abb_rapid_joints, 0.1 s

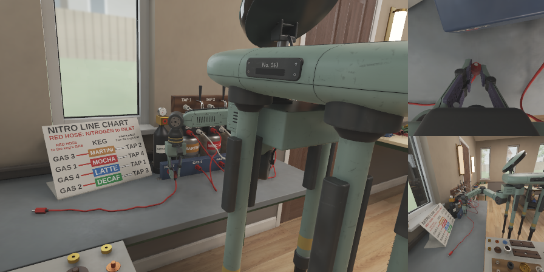R joints 52 100 -93 113 98 -83 70, 683 37 799, 1 0 -100, -17 -99 0, 17. Torso joints 599. Base. Camera -334 501 1271, 83 -50 -25, -50 -86 5
MoveAbsJ [51.8,100.5,-92.9,113.0,97.8,-83.0,70.3], vmax, fine, tool0;
g_MoveTo 16.9;
Set_torso [599.2];
Set_base [0.0,0.0,0.0];

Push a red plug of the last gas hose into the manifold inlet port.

MoveAbsJ [50.5,99.6,-92.9,110.9,103.5,-84.7,82.0], vmax, fine, tool0;
g_MoveTo 0.3;
